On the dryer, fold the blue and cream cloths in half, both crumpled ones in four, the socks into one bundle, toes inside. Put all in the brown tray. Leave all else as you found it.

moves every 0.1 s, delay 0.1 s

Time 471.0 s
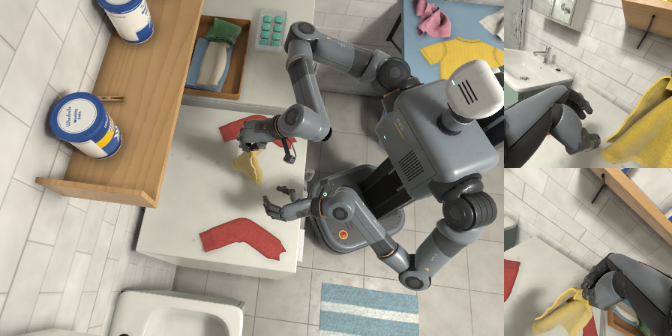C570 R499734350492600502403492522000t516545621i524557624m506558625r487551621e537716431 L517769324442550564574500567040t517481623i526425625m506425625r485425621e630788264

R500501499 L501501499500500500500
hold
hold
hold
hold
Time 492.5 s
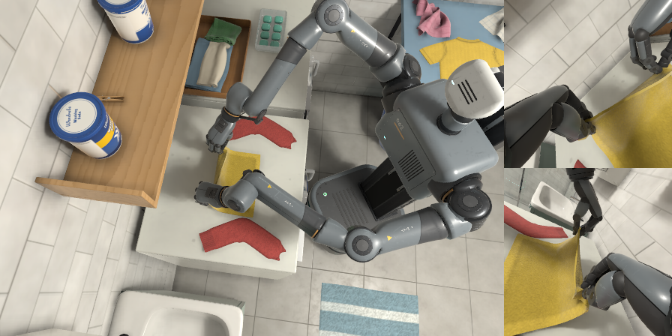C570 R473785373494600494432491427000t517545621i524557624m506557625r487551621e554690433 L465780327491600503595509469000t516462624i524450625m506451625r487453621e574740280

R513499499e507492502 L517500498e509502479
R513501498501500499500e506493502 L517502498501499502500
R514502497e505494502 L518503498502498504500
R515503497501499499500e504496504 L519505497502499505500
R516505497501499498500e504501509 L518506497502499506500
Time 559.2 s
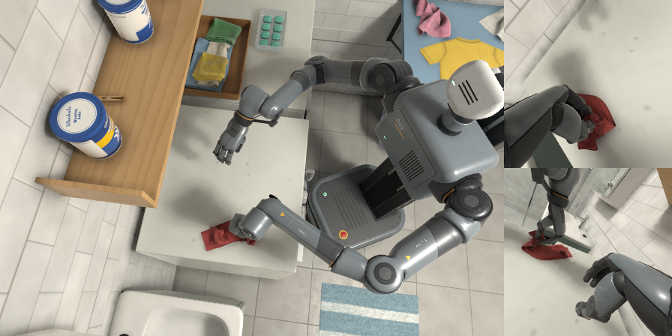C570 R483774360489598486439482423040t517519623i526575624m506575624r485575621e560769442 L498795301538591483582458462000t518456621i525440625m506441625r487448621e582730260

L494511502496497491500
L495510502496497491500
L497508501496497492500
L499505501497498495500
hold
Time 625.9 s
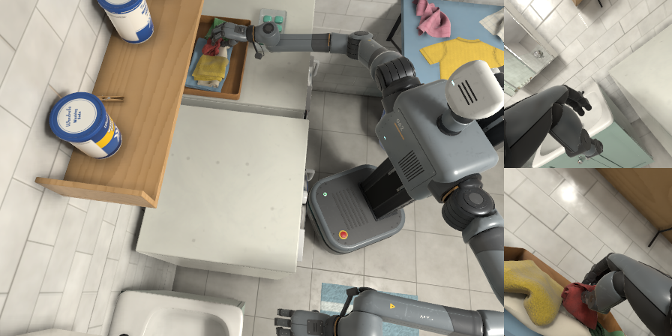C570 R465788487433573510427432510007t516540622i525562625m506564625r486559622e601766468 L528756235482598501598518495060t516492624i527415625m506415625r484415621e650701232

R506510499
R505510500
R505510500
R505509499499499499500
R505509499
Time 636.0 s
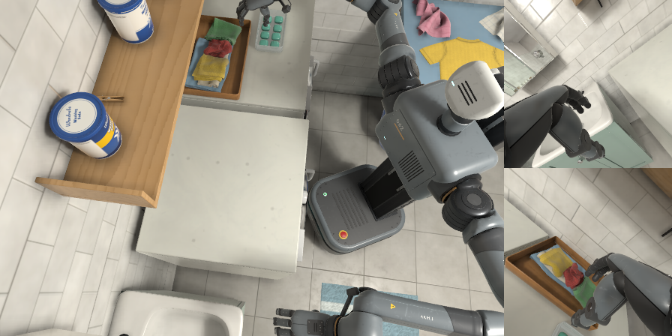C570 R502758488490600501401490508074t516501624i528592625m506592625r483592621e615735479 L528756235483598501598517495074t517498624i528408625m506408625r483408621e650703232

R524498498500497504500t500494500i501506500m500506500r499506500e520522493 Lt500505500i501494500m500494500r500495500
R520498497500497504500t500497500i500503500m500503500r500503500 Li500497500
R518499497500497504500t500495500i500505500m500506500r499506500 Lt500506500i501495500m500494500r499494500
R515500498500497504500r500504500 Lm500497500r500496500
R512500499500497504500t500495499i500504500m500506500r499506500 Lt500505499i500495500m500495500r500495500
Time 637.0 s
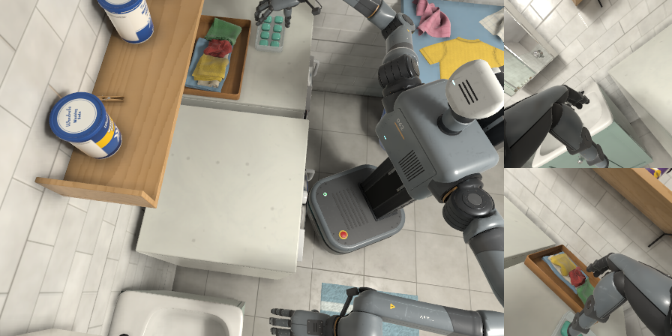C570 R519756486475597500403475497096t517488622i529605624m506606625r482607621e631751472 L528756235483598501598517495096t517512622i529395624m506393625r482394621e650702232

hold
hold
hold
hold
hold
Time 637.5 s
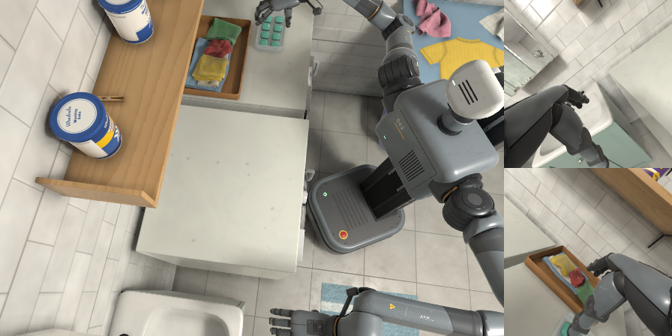C570 R519756486474597500403474497096t517487622i529606624m506607625r482607621e631752472 L528756235483598501598517495096t516512622i529394624m506393625r482393621e650702232

hold
hold
hold
hold
hold
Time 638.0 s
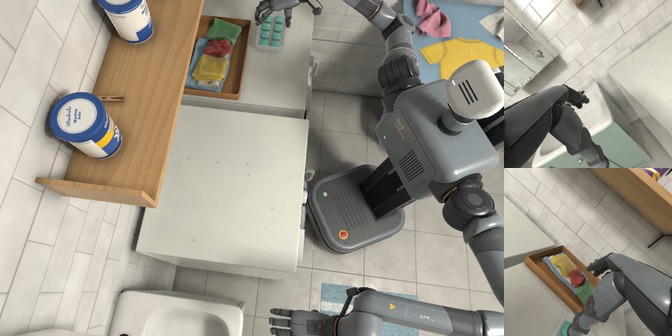C570 R519756486474597500403474497096t517487622i529606624m506607625r482607621e631752472 L528756235483598501598517495096t516512622i529394624m506393625r482393621e650702232

done
